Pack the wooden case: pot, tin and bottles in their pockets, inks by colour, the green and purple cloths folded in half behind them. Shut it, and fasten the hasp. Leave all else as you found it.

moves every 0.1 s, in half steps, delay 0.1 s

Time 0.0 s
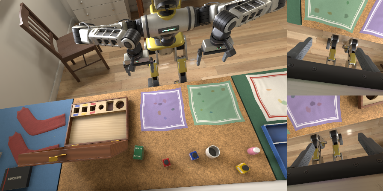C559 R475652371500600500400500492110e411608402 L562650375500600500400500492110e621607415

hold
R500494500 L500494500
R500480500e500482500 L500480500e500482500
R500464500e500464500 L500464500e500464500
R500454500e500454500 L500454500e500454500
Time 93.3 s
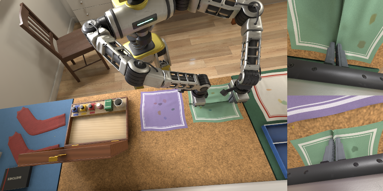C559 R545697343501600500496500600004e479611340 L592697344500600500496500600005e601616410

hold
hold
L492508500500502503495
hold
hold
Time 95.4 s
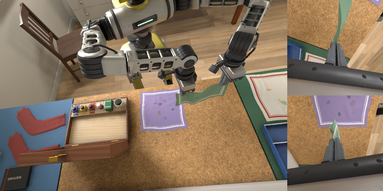C559 R521649334503600491476509597002e450579328 L566649344502600491477509597002e602596411

R413494466490476498500 L398494500490476498500
R412496465490476498500 L400496501490476498500
R412496465490478495500 L400496501490478495500e455482435
R413494466490478495500 L400494501490478495500e443478430
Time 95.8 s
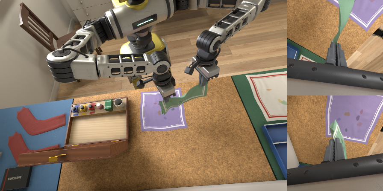C559 R502648326507599485460517590002e429576326 L543648344507599484461517590002e595593399

R413494466490478495500 L400494501490476495500e433480429
R415496468492478497500 L402494501492476497500e424482431
R418494468492478497500 L405494501492478497500
R423496471493480496500 L412494503493478496500
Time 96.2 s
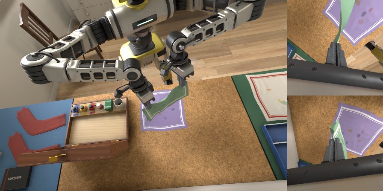C559 R483647318514597479446525581002e405579330 L521647344513597479447525581002e581589383

R440498477493484496500 L431496502493484496500
R461498485494490497500 L453498500494490497500
R482498492497494500500 L479500501497494500500
L494500500
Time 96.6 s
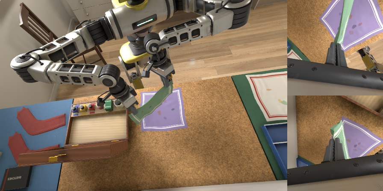C559 R470646313520595477438531572002e388585337 L506646344519595476439531573002e565586374

hold
hold
hold
hold
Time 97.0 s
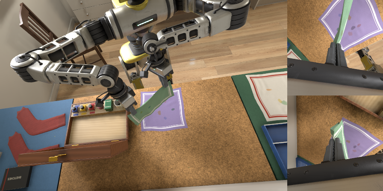C559 R469646313520595477437531572002e388586337 L505646344519595476438531572002e565586373

hold
hold
hold
hold
